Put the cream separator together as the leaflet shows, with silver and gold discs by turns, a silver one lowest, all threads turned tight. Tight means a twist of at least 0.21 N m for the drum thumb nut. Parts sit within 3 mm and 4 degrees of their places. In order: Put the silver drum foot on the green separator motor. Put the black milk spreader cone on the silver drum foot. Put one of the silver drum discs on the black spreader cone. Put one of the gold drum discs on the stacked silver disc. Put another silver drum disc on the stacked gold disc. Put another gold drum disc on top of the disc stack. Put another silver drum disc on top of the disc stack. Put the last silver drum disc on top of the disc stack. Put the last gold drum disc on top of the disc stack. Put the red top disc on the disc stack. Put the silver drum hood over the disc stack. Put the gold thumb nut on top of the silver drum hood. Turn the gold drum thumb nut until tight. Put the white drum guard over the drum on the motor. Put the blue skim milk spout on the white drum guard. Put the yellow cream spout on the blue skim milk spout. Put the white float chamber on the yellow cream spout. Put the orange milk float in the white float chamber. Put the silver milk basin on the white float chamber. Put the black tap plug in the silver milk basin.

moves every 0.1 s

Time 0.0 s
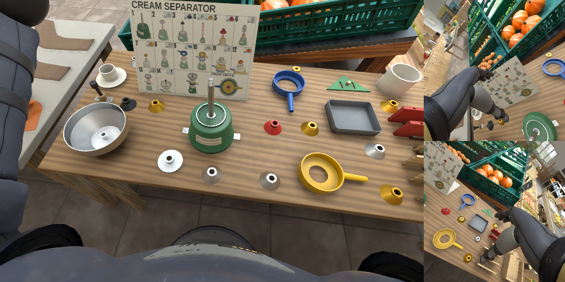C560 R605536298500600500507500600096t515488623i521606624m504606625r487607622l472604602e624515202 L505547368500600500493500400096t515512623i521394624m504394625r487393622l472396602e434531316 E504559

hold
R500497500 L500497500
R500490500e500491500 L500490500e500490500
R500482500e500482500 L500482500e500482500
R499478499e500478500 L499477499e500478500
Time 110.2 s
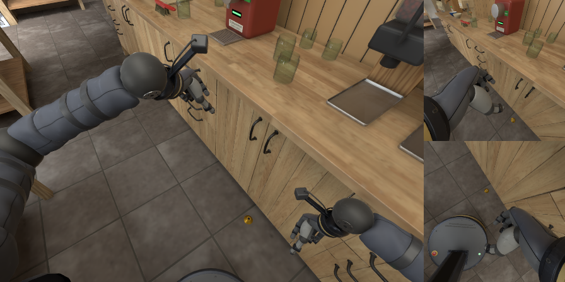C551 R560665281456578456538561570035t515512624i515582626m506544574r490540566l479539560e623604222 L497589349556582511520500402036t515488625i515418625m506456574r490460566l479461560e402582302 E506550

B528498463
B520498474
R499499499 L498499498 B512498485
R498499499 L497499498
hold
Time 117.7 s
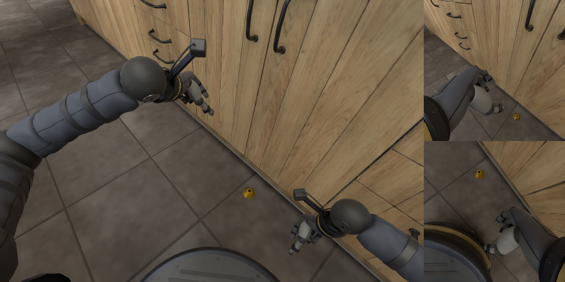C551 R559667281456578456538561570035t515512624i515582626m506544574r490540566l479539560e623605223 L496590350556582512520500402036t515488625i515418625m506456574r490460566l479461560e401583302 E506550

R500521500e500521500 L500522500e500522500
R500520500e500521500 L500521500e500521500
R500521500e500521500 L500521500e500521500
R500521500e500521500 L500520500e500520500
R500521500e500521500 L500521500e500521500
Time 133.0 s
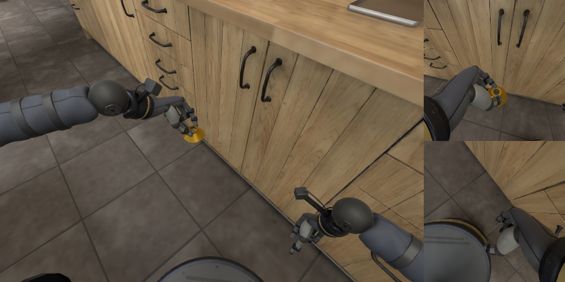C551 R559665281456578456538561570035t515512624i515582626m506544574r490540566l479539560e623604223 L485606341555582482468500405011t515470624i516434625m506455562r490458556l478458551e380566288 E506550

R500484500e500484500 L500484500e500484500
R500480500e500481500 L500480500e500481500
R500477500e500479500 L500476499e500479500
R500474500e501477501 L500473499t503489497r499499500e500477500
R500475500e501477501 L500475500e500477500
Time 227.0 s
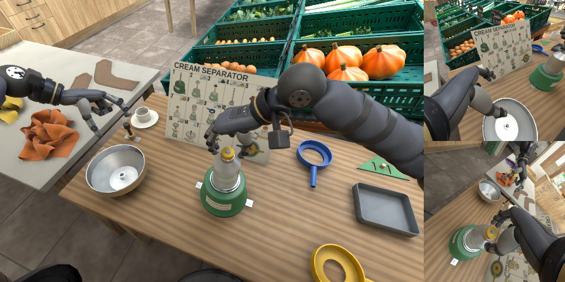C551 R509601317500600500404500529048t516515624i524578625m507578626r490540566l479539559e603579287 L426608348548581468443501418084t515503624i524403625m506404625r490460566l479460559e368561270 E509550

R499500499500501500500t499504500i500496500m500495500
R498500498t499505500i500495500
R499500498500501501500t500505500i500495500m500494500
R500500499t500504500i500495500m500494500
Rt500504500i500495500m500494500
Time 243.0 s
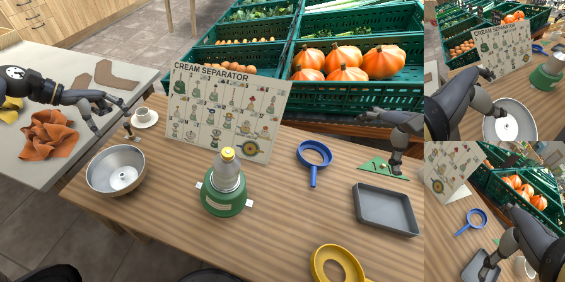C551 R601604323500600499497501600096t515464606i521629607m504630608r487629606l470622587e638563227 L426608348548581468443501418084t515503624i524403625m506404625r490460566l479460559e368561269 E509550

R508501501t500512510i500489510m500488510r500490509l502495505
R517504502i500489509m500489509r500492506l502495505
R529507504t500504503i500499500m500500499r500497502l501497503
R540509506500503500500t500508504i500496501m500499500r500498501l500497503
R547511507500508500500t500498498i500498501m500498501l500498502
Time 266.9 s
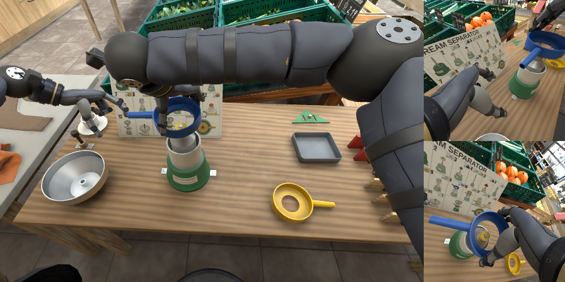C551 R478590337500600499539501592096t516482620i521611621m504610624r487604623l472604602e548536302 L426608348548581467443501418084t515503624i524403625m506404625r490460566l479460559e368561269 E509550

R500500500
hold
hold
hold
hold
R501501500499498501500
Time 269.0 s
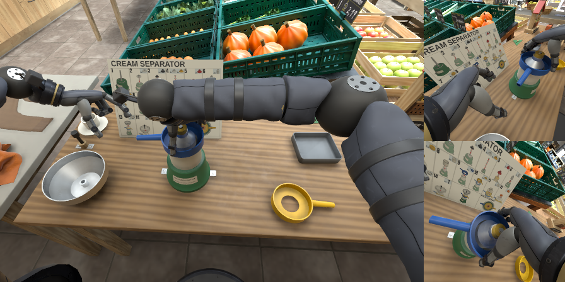C551 R479611338497600494531507595096t516482620i521611621m504610624r487605623l472604602e553556305 L426609348548581468443501418084t515503624i524403625m506404625r490460566l479460559e368561269 E509550

hold
Rt499508502i500491503m500493501r501497501
R500499500t500502501i500497501m500498501r500499500
Rt500499499i500501499m500501499r500501500l500501499
R500498499t500498498i500502498m500502498r500502499l500502498
R500494500t500497498i500503498m500503498r500504498l500504497
R502488501t499496498i500505497m500505497r500506497l500505497
R507478501500496500500t500491495i499513491m500514490r500516489l498518485
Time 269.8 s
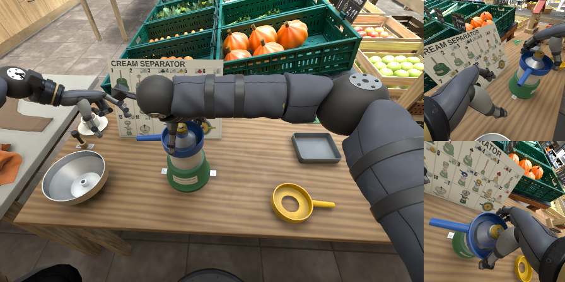C551 R479608338497600494531507595096t516477618i522615618m504614621r488609620l472605602e553555305 L426609348549581467443501418084t515503624i524403625m506404625r490460566l479460559e368561269 E509550

R514470501500492500500t501489491i499512491m500513489
R529471502500489500500t499492493i500508494r500514490
R543478501501487500500t499497496i500503498m500504497r500508494l499506494e551488494
R551488500501485500500e561493489
R553496498500483500500t500500499e563500484
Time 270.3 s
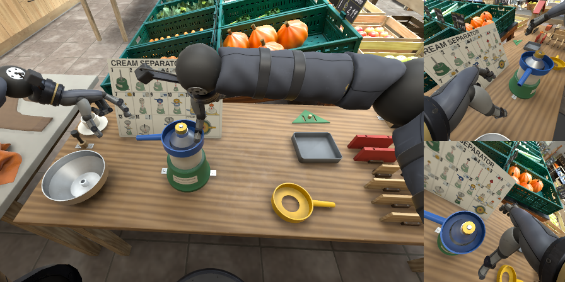C551 R496596338498600495511505599096t515467610i521627610m504628611r487628607l470622587e575548303 L426609348549581467443501418084t515503624i524403625m506404625r490460566l479460559e368561269 E509550

R553503496500482500500e564504478
R552507494501482500500
R550510492501483500500
R548513490501483500500
R546517487500482500500
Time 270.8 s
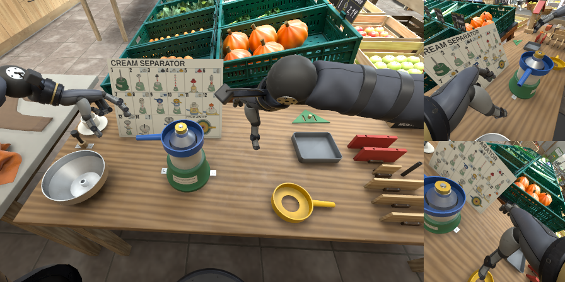C551 R524600335500600496477504597096t515467609i521627610m504628611r487628607l470623586e607553288 L426608348549581467443501418084t515503624i524403625m506404625r490460566l479460559e368561269 E509550

R545519485500482500500
R542521482501482500500e539510456
R539524480501482500500e534509455
R536526477501482500500e530509454
R533529475501483500500
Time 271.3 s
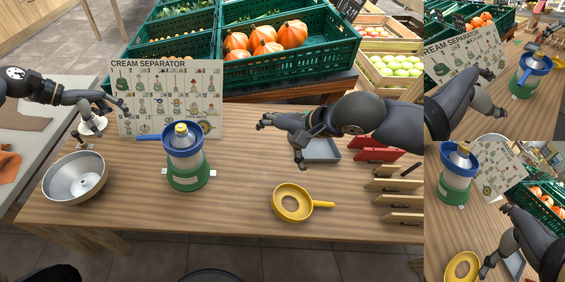C551 R546612325501600498446502584096t515467609i521627610m504628611r487628607l470623586e628559264 L426609348549581468443501418084t515503624i524403625m506404625r490460566l479460559e368561269 E509550

R529531474500484500500
R526532474500484500500
R522535475501485500500
R519538475501486500500
R514539479500487500500
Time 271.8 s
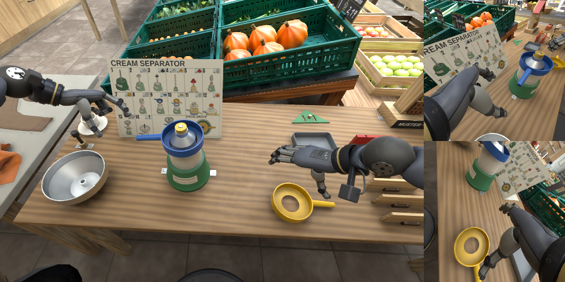C551 R559630311501600500425501566096t515467609i521627610m504628611r487628607l470623586e635564245 L426608348549581468443501418084t515503624i524403625m506404625r490460566l479460559e368561269 E509550

R510538485500489500500
R505529492500493500500
R502518498500497500500
R499508500
hold
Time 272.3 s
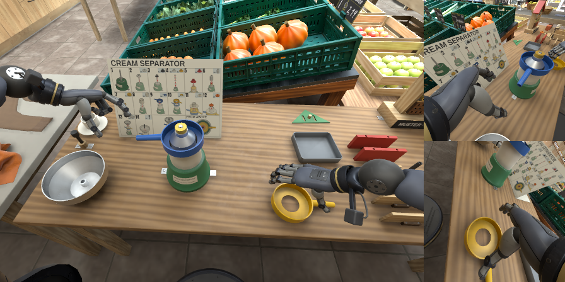C551 R562643307500600500418500557096t515467609i521627610m504628611r487628607l470623586e635568243 L426608348548581468443501418084t515503624i524403625m506404625r490460566l479460559e368561269 E509550

R500500500
hold
R500501500t500501502i500496504m500495504r500495504l501497503
R500505500t500503503i500495504m500494504l501496504
R500511500t500503503i500494504m500494504r500495504
R500520500t500504503i500493505m500495504r500495504l501498502
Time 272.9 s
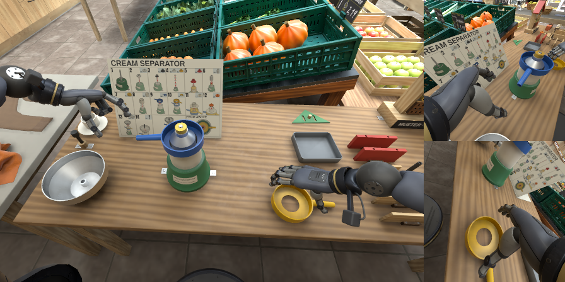C551 R562646307500600500418501557096t515469611i521622614m504622615r488623611l471619590e635569243 L426608348548581468443501418084t515503624i524403625m506404625r490460566l479460559e368561269 E509550

R500526500501499501500m500496504r500495504l501498502e497507507
R500523500t500503502i500495504m500495504r500495504
R500515500500500500500t500502502i500494504m500494504r500495504l500498503
R500507499t500502502i500494504m500494504r500494504l500498503
Rt500503502i500493504m500494503r500493504l500497503
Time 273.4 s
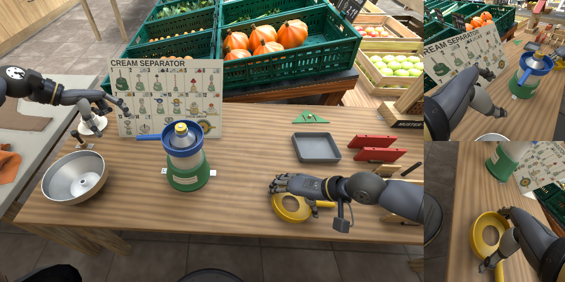C551 R561655307500600500417500556096t515474615i521614620m504614621r488615617l471617593e634572246 L426608348548581467443501418084t515503624i524403625m506404625r490460566l479460559e368561269 E509550

Rt500505503i500499500m500494503r500493503l500495504
R500501500t500502501m500494503r500494503l500495504
Rt500499499m500495502r500495502l500494505
Rt500503501i500496502m500499500l500494504
Rt500512505i500492503m500498500
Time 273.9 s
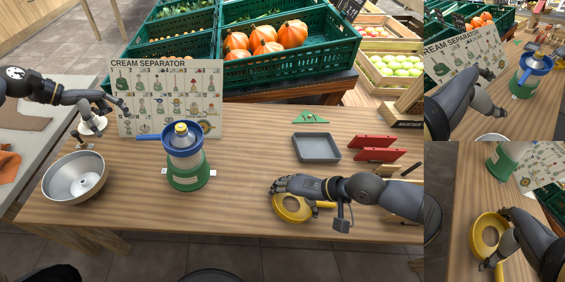C551 R561655307500600500417500556096t515475616i521613620m504608624r488606622l472606601e634572246 L426608348548581468443501418084t515503624i524403625m506404625r490460566l479460559e368561269 E509550

Rt500520507i500489504m500496500
Rt500520506i500488504m500493501
Ri499486504m500491501r500496501
R500501500t498514503i499485505m500489501
Rr500494501
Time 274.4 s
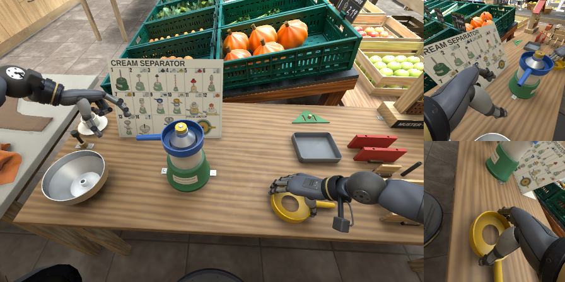C551 R561655307500600500417500556096t517483620i521614620m504611623r487606621l472604602e634571246 L426608348549581468443501418084t515503624i524403625m506404625r490460566l479460559e368561269 E509550

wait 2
Rt496512503i500484506r501494501
hold
Rt495512503m501489502
hold
R500501500 L500500501
R500495500t496513503i499484505r501496501 L496502504501498501500
R499487500 L490504508501496502500
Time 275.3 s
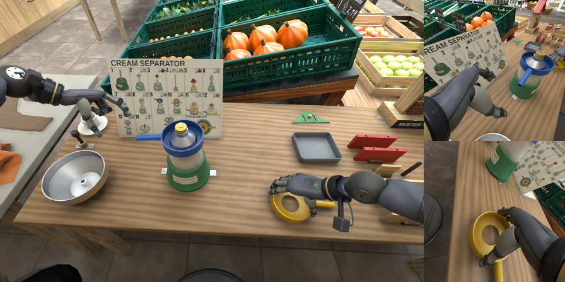C551 R561654307500600499417500556096t515481620i522613620m504610624r487606621l472604602e634571246 L426609349548582468444501417084t515503624i524403625m506404625r490460566l479460559e368561269 E509550

R494472502 L479508515502493504500
R487460504r501494502 L471511522504490507500
R479454507 L467513526505487509500
R472454509 L467513527505485509500
R467456511t497512503r501495501e492489527 L468513527504485510500
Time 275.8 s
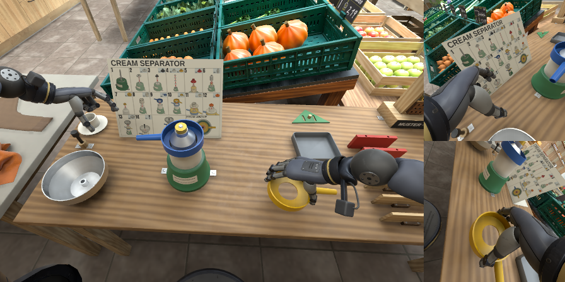C551 R553634310500600500417500556096t515481620i522613620m504610624r487606622l472604602e634567249 L411615361543589483462501408084t515503624i524403625m506404625r490460566l479460559e368562270 E509550

R464459512e489487533 L469513526503485511500
R462461513 L470512525503485511500
R460463513 L470512524503484511500
R458464513 L471512525502484511500
R457466514t497511502i498485504r501494501 L471512525501485511500
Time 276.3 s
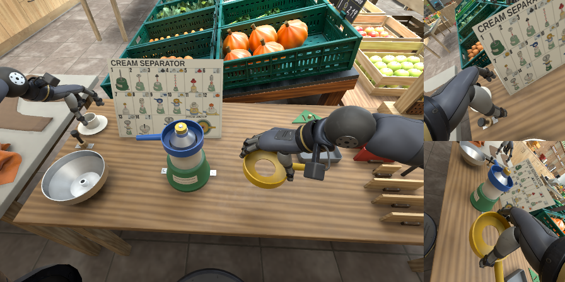C551 R532613317500600500417500556096t515481620i522612621m504610624r488606622l472604602e624561269 L394622375527596497490500401084t515503624i524403625m506404625r490460566l479460559e370563275 E509550

R457468515 L470513526501485511500
R456469516e467483539 L470514527500485512500e512500521
R455470516e462481536 L469515529499485512500
R454472516e460483533 L469516530499485511500
R453475517e458485530 L473521525499487510500
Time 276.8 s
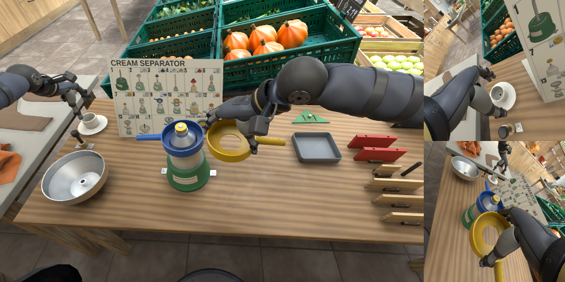C551 R508597325500600500417500556096t515482620i521612620m504610624r488606621l472604602e605552289 L376630390508600501517500402084t515503624i524403625m506404625r490460566l479460559e378564288 E509550

R453477519e455486527 L480523519499490508500
R452480519e452486524 L489520511499494505500
R452484519 L496515504499497502500
R458492516 L499508500500499501500
R468501513
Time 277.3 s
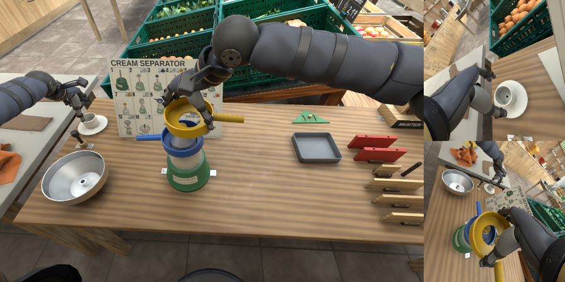C551 R483588335500600499417501556096t515482620i521612620m504610624r488606621l472604602e581546301 L370639396500600500527500404084t515503624i524403625m506404625r490460566l479460559e386569296 E509550

R483506508
R495507503
R500505500m501488502r502493502
hold
hold
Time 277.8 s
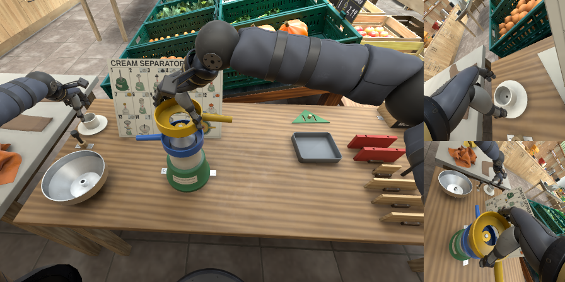C551 R478591337500600500417500556096t515481620i521612620m505610624r488605622l472604602e575548303 L370639396500600500527500404084t515503624i524403625m506404625r490460566l479460559e385569296 E509550

hold
hold
hold
R501501500500501500500 L500504500t500496500i500504500m500505500
R501503499 L500510500i500505500
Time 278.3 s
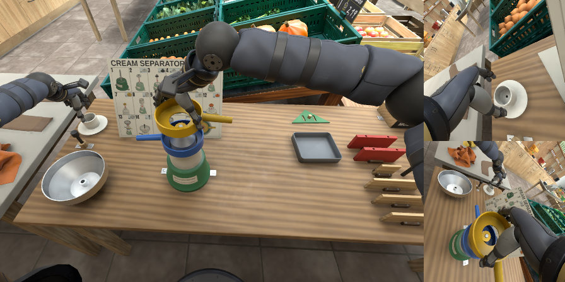C551 R478591337500600500418500557096t515481620i521611620m505610624r488605622l472604602e576548303 L370640396500600500527500404079t515500625i524406625m506406625r490460566l479460559e386569296 E509550

R500507499 L500519500t500496500i500505500m501505500
R500511500 L499524500t500496500i500505500m501505500
R500514500t498511503r501494502 L500521500t500496500i500505500m500505500
R500514500 L500514500t500496500i500505500m500505500
R500515499 L501506500t500496500i500505500m500505500
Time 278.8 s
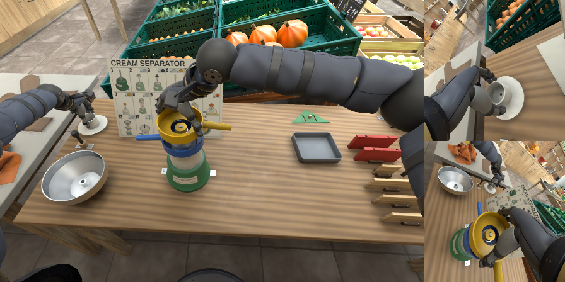C551 R478598337500600500418500557096t516481620i521611620m505609624r488605622l472604602e576551303 L370650396500600500527500404066t515495625i524414625m506414625r490460566l479460559e390575298 E509550

R500515499 Lt500496500i500505500m500505500
R501514500 Lt500496500i500505500m500505500
R501512500e500501500 Lt500496500i500505500m500505500
R500508500e500500500 Lt500496500i500505500m500505500
R500504500 Lt500496500i500505500m500505500
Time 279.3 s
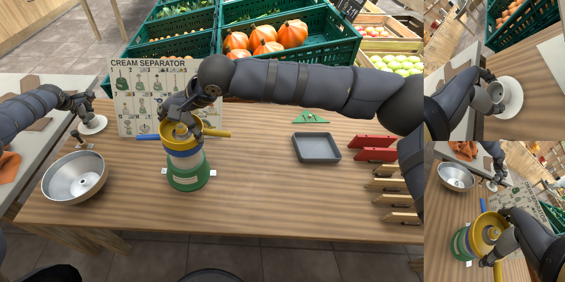C551 R478604337500600500418500557096t516481620i521611620m505610624r488605622l472604602e576554303 L370650396500600500527500404055t515491625i524421625m506421625r490460566l479460559e390575298 E509550

Li500501500m500501500
Lt501487499i499504499m500504499r500500498l500500498
Lt501479497i499508499m500508498r500500497
Lt501478497i499510499m500510498l501500497
Lt501477496i499513498m500512497r500500497
Lt501478497r500500497l501499498
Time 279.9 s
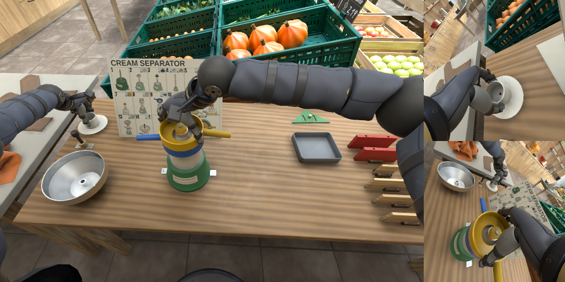C551 R478604337500600500418500557096t516481620i521611620m505610624r488605622l472604602e576554303 L370650396500600500527500404052t515488624i524421625m507421625r490460562l479460556e390575298 E509550

Lr500500497l500500498
Lr500500497l500500498
Rt497509502i500489504m500492501r501496501 L500498500
Rt499503501i500496502m500497501r500499500 L500493500t501477496r500499497l500499498
R500499499t500499500i500501500m500501500r500501500l500501499 L500486499500501500500
Rt500498499i499501499m500502499r500502499l500502498 L502473498500505500500
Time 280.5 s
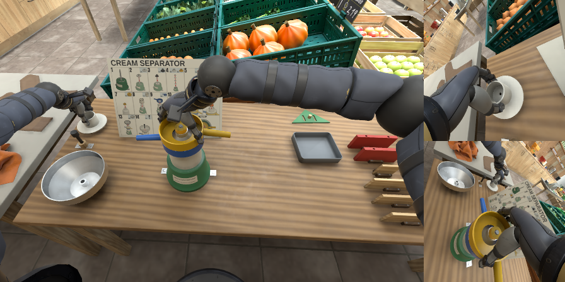C551 R478604337500600500418500557096t516480619i521614620m505611624r488606622l472604602e576554303 L370647396500600500527500404052t515488624i524421625m507422625r490459558l478459553e389573297 E509550

R500498499t500497498i499502498m500503498r500503498l500504497 L506461495500509499500r500499498l500499498
R500494499t498497497i500503497m500504497r500504497l500505497 L511453490500512499500
R502489499t500491493i500512490m500513490r500513492l499512491 L517453485500514500500e477476477
R509486499t500492494i500509493m500511491 L524457480500515500500r500498499
R520485499500501499500t500495496i500505497r500509494l499508493 L530462476500516500500
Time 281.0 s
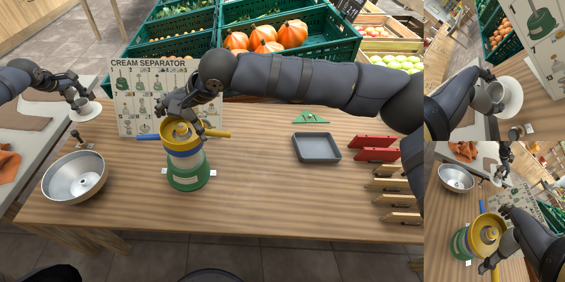C551 R479600337500600500418500557096t516470613i521623612m505623615r488618615l471616594e578552302 L378624390500600500505500400052t515488624i524421625m507422625r490458556l478458551e378562287 E509550

R535487498499503500500r500506495l500505495 L535467473500517500500
R548491497499505500500l500503497 L538472471499518499500
R554496496500508500500r500503498e547496479 L540474470499518499500
R555499495500511500500e545495476 L541476470499518499500
R554502495500512500500m499500500 L541477471500518499500
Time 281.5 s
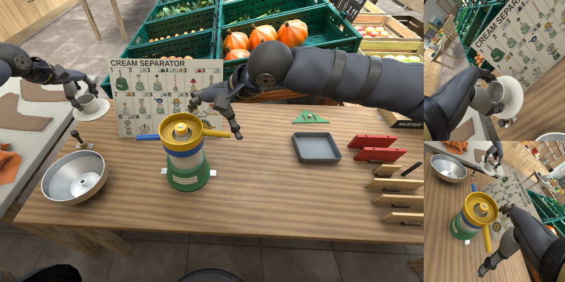C551 R504596335500600500425500567096t515469612i521624612m505625613r488625610l471620589e598550293 L397609375500600500473500404052t515488624i524421625m507422625r490457556l478458551e370558274 E509550

R553503495500513499500 L541478472500518499500
R553505495499514499500 L541476473499518500500
R553507494499515500500 L541473475499518500500
R553509494500515500500e534503465 L541471476499517499500
R553511494500515499500e531502464 L540470477499516499500
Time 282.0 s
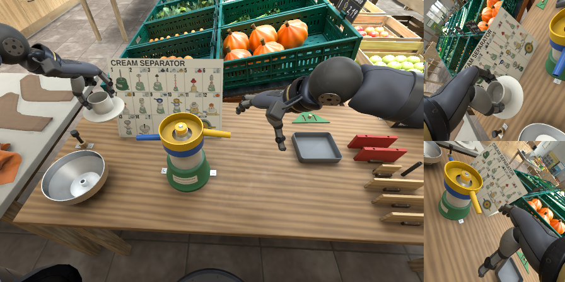C551 R532600332500600500446500584096t515469612i521624612m504625613r488625610l471620589e619552276 L419596360500600500443500417052t515488624i524421625m507422625r490457556l478458551e368556271 E509550

R552512494500515499500 L539468478500515499500
R551514493500516500500 L538468479500513500500e505492510
R551516493499516500500 L538466480499509500500e506489512
R551518493499515499500 L537465481499505500500e507490514
R551519493500515499500 L534467483e507490513
